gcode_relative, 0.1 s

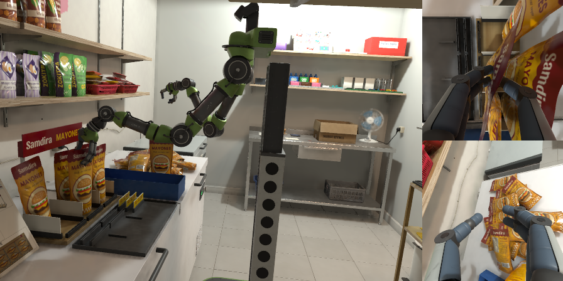R 589 -524 1354, 49 -60 -63, -87 -26 -43, 34, tips 0 -26 146, 12 25 146, -12 25 146. L 722 376 1106, 4 38 -93, 100 -10 0, 0, tips 0 6 145, 12 -6 148, -12 -7 148. Base. Camera 11 1724 1477, 11 -98 -17, -99 -12 6

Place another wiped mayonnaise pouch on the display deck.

T1 G91 G1 X0.0 Y0.0 Z0.0 A0.0 B0.0 C0.0 S34.3
T2 G91 G1 X0.0 Y0.0 Z0.0 A0.0 B0.0 C0.0 S5.6
T2 M100 (thumb) 0.0 15.1 3.5
T2 M100 (index) 0.0 -13.0 2.4
T2 M100 (middle) 0.0 -13.5 2.4
